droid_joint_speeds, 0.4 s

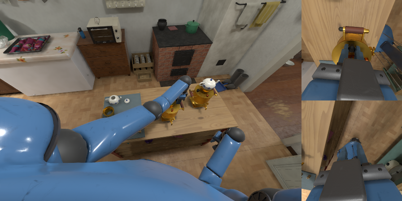R joints 26 -5 112 0 -103 5, 385 -364 170, 7 -3 -100, -52 -85 -1, 32. L joints -28 50 40 0 -89 -46, 626 -72 224, 0 0 -100, -96 -27 0, 23. Torso joints 832. Base. Head 14 56. Camera 99 18 947, 55 14 -83, 25 -97 0

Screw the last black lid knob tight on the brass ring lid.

[0.00, 0.00, 0.00, 0.00, 0.00, 0.00, 0.66, 0.00, -0.01, 0.01, 0.00, -0.01, -1.97, 1.00, 0.000, 0.000, 0.000, 0.000, 0.00, 0.00]
